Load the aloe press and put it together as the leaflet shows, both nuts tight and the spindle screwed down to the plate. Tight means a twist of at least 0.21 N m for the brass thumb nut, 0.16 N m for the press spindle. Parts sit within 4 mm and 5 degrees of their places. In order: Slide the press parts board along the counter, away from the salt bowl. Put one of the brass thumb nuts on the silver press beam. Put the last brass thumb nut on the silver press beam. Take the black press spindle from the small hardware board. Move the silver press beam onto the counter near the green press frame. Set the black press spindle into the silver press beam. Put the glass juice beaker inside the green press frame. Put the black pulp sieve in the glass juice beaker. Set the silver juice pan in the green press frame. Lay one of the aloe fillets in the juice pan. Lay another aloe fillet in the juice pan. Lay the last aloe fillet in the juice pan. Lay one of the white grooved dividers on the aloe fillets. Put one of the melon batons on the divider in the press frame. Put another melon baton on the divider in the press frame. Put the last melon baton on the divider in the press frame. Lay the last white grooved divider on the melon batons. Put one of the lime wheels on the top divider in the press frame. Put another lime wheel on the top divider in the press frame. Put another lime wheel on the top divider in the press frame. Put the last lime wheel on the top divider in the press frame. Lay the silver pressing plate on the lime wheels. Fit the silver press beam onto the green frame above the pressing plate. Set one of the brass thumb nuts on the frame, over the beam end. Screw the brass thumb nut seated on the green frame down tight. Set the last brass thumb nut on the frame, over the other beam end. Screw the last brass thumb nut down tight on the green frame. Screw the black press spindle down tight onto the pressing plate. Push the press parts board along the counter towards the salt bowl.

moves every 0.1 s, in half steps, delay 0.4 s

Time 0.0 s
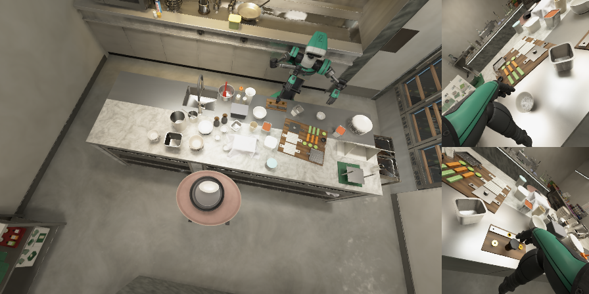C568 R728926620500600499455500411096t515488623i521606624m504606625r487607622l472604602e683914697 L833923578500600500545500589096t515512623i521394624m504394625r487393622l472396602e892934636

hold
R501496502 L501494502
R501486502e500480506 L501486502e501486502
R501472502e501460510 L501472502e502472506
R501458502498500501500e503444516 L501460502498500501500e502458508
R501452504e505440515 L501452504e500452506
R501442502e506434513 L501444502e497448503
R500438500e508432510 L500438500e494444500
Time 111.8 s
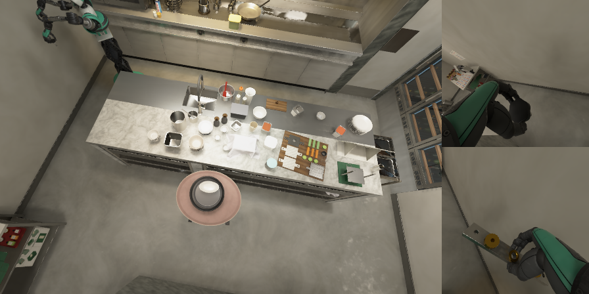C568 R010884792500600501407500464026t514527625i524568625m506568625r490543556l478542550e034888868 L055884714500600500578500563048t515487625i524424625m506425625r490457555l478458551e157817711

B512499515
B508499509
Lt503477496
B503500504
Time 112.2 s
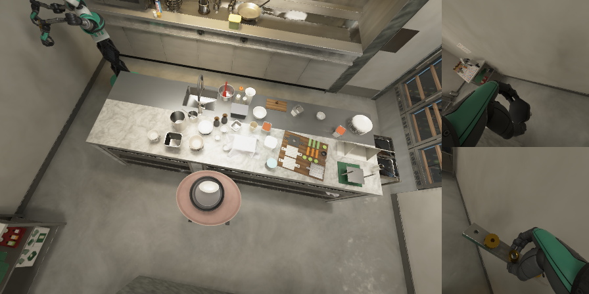C568 R002884776500600501411500455026t514527625i524568625m506568625r490543556l478542550e019888854 L055884703500600500572500570048t514487625i524424625m506425625r490457555l478458551e156817709

B506500508
B512500514
B516500519
B520501525
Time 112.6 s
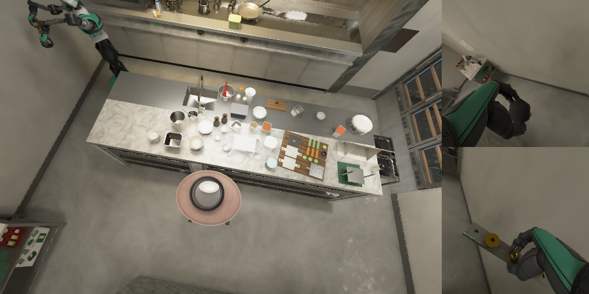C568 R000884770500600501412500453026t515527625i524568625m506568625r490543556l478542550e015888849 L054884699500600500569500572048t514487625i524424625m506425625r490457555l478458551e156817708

B524502530
B528502535
B532502539
B535502544
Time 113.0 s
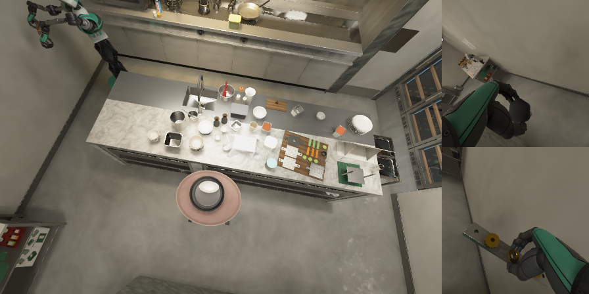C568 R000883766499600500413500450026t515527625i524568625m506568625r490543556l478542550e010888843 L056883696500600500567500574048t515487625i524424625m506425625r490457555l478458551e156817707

B537502547
B540502550
B542503552
B544503554
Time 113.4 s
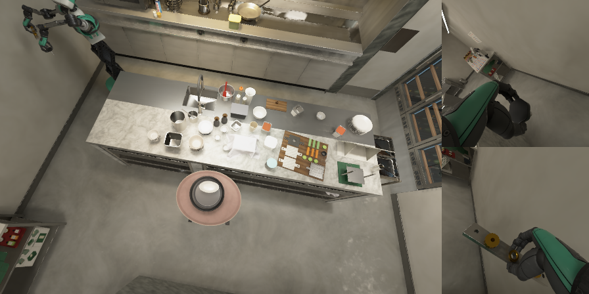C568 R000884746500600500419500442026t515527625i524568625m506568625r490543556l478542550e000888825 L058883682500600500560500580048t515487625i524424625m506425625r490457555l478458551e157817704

B544503555
B545503556
B545504556
B545503556
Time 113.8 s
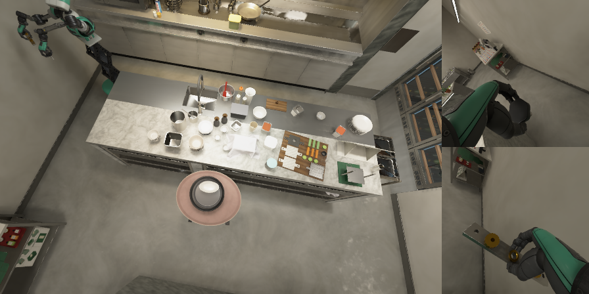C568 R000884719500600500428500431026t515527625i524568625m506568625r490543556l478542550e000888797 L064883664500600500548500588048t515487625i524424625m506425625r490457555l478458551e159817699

B544503554
B542503553
B540503550
B538503548
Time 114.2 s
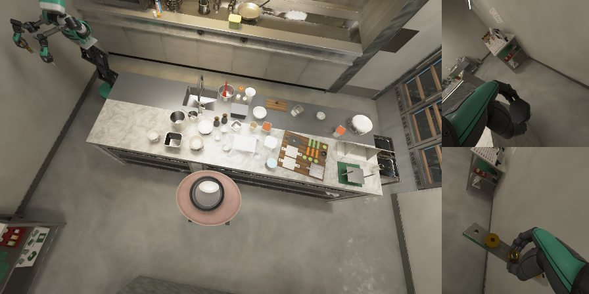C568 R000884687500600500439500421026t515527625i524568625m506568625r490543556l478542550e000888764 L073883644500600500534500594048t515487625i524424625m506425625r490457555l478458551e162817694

B536502544
B533502541
B529501536
B525502531
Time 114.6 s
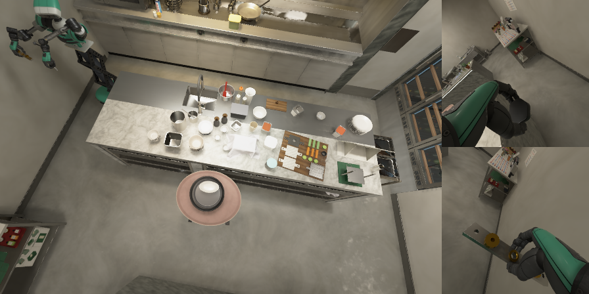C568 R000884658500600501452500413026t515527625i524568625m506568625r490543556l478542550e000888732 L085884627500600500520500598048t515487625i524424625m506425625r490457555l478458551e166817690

B521501526
B517501521
B513500516
B508500510
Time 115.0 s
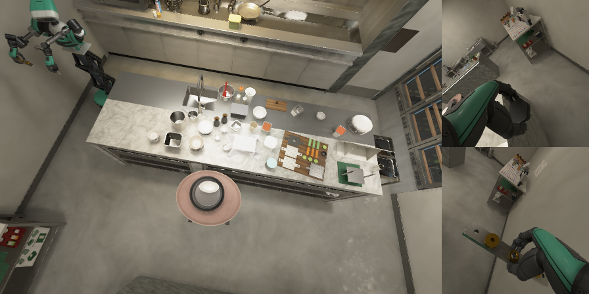C568 R009884636499600501462500408026t515527625i524568625m506568625r490543556l478542550e000888706 L096884615500600500508500600048t515487625i524424625m506425625r490457555l478458551e169817686

hold
B502500501
B503500500
B505500500
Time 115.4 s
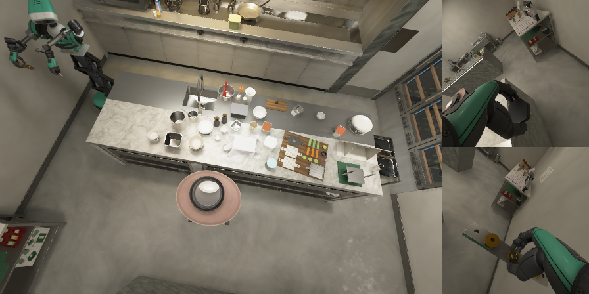C568 R014884624499600501468500405026t515527625i524568625m506568625r490543556l478542550e000888692 L103884609500600500502500600048t515487625i524424625m506425625r490457555l478458551e171817685

B506500500
B508500500
B510500500
Lt501477496i499512498 B513500500
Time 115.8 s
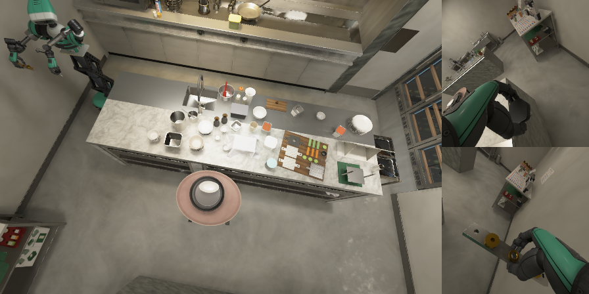C568 R015884623499600500469500405026t515527625i524568625m506568625r490543556l478542550e000888689 L104883608500600500501500600048t515487625i524424625m506425625r490457555l478458551e171817684

B515500500
B516500500
B518500500
B520500500
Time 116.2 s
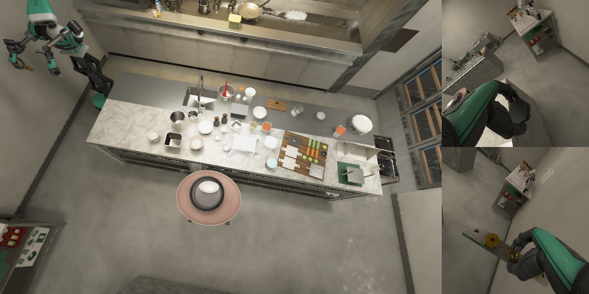C568 R014884620499600500469500405026t515527625i524568625m506568625r490543556l478542550e000888686 L103883605500600500501500600048t515487625i524424625m506425625r490457555l478458551e170817681

B522500500
B523500500
B526500500
B527500500
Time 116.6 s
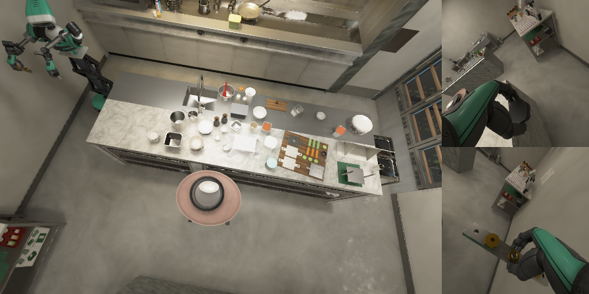C568 R013884613499600500469500405026t515527625i524568625m506568625r490543556l478542550e000888680 L102883599500600500501500600048t514487625i524424625m506425625r490457555l478458551e169817675

B529500500
B530500500
B532500500
B533500500
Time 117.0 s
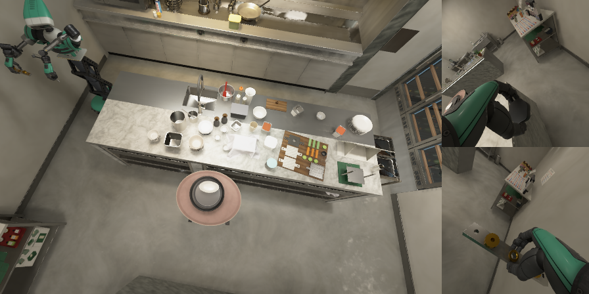C568 R012884604499600500469500405026t515527625i524568625m506568625r490543556l478542550e000888671 L101883590500600500501500600048t514487625i524424625m506425625r490457555l478458551e168817666

B535500500
B537500500
B538500501
B539500501
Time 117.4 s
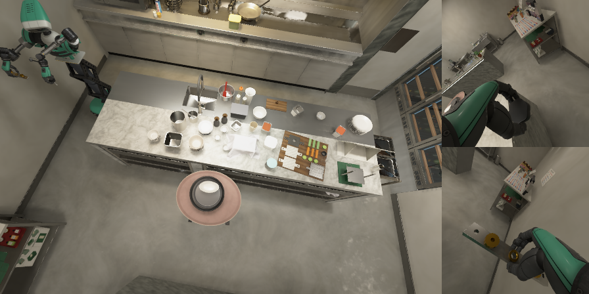C568 R010884594499600500469500405026t515527625i524568625m506568625r490543556l478542550e000888659 L099883579500600500501500600048t514487625i524424625m506425625r490457555l478458551e166817654

B540500500
B541500500
B542500500
B543500500
